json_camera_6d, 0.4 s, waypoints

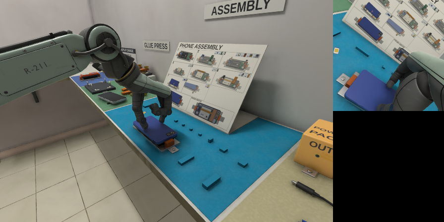R -41 30 524, 4 90 43, 81 -28 51, 24, tips 19 27 148, 20 87 150, 8 52 88, -13 49 78. Camera 301, -4 -90 -43
{"arm": {"position": [-0.041, 0.030, 0.524], "rotation": [-0.583, -0.325, 0.745, 0.811, -0.280, 0.513], "gripper": 0.024, "thumb": [0.019, 0.027, 0.148], "index": [0.020, 0.087, 0.150], "middle": [0.008, 0.052, 0.088], "ring": [-0.013, 0.049, 0.078]}}

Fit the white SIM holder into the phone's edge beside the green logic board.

{"arm": {"position": [-0.040, 0.026, 0.522], "rotation": [-0.583, -0.325, 0.745, 0.811, -0.280, 0.513], "gripper": 0.024, "thumb": [0.019, 0.026, 0.149], "index": [0.020, 0.087, 0.150], "middle": [0.008, 0.053, 0.089], "ring": [-0.013, 0.048, 0.080]}}
